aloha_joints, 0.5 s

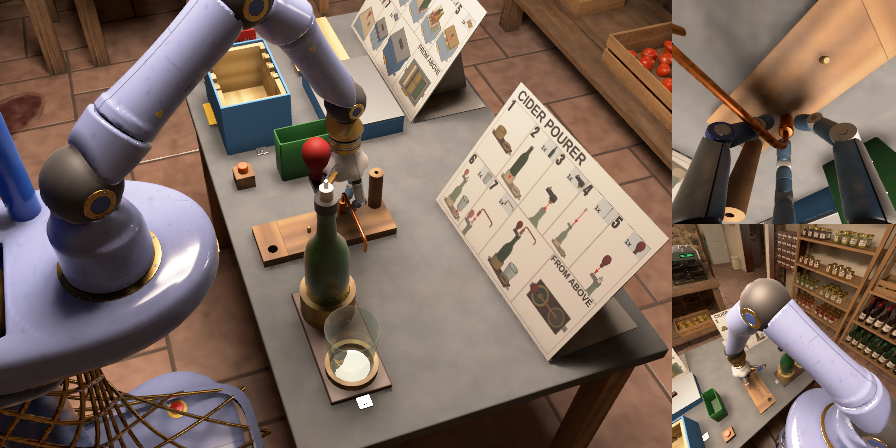R joints -22 51 -3 101 5 28 -92, 501 156 56, 0 0 -100, -31 95 0, 27, tips 0 -22 146, 18 11 147, -19 11 146. Torso joints 590. Base. Camera 167 -788 1107, 21 63 -75, 95 -32 0
[-0.383, 0.886, -0.054, 1.768, 0.084, 0.489, -1.613, 0.19, 0.000, -0.022, 0.146, 0.018, 0.011, 0.147, -0.019, 0.011, 0.146, 0.590, 0.000, 0.000, 0.000]

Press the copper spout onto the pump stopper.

[-0.385, 0.896, -0.055, 1.769, 0.089, 0.477, -1.615, 0.08, 0.000, -0.013, 0.146, 0.011, 0.007, 0.147, -0.011, 0.007, 0.146, 0.591, 0.000, 0.000, 0.000]
